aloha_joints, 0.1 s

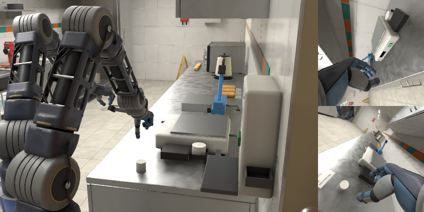R joints -31 25 6 117 -9 -10 14, 629 209 195, 7 19 -98, 83 53 17, 37, tips 13 5 105, 13 74 105, 5 37 62, -8 34 56. L joints 65 31 14 107 -85 -28 15, 628 548 225, 32 45 -83, -93 31 -19, 12, tips 13 -29 103, 18 -51 104, 4 -55 105, -10 -55 102. Torso joints 641. Camera 86 -808 625, 50 82 -28, 85 -52 -1
[1.130, 0.533, 0.246, 1.862, -1.488, -0.490, 0.264, 0.15, 0.013, -0.029, 0.103, 0.018, -0.051, 0.104, 0.004, -0.055, 0.105, -0.010, -0.055, 0.102, -0.544, 0.442, 0.096, 2.047, -0.159, -0.167, 0.242, 0.47, 0.013, 0.005, 0.105, 0.013, 0.074, 0.105, 0.005, 0.037, 0.062, -0.008, 0.034, 0.056, 0.641]

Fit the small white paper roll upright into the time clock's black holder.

[1.149, 0.577, 0.220, 1.881, -1.690, -0.612, 0.414, 0.17, 0.012, -0.024, 0.104, 0.018, -0.054, 0.105, 0.004, -0.054, 0.105, -0.010, -0.055, 0.102, -0.532, 0.589, 0.133, 1.985, -0.175, -0.262, 0.240, 0.47, 0.013, 0.005, 0.105, 0.013, 0.074, 0.105, 0.006, 0.037, 0.062, -0.009, 0.034, 0.056, 0.641]
